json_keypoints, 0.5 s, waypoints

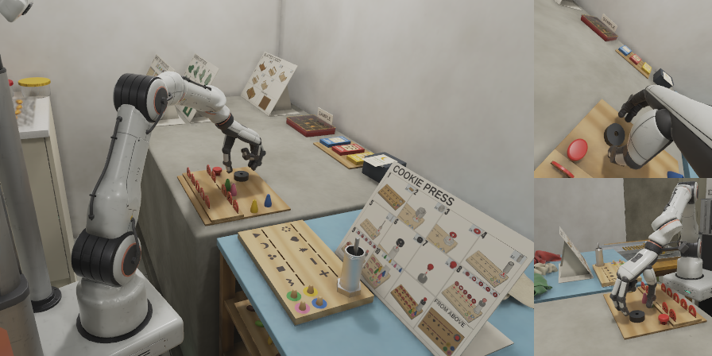R 678 322 878, 0 1 -100, 98 -17 0, 70, tips 21 21 177, 33 112 178, 9 112 178, -14 57 94, -30 55 85. Base. Camera -196 -792 1520, 60 67 -44, 76 -65 6
{"arm": {"points": [678.2, 321.8, 998.2, 633.5, 330.2, 878.4, 721.9, 314.6, 878.0], "thumb": [21.4, 20.9, 176.7], "index": [33.5, 112.0, 178.0], "middle": [8.9, 111.9, 177.8], "ring": [-13.9, 57.0, 93.7], "little": [-30.4, 55.4, 84.7]}, "base": [0.0, 0.0, 0.000]}

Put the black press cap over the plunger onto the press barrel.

{"arm": {"points": [677.9, 319.6, 993.0, 634.1, 327.9, 873.2, 720.8, 312.6, 872.8], "thumb": [21.4, 23.4, 176.7], "index": [33.5, 109.6, 178.0], "middle": [8.9, 109.5, 177.8], "ring": [-13.9, 57.5, 93.2], "little": [-30.1, 55.5, 84.8]}}
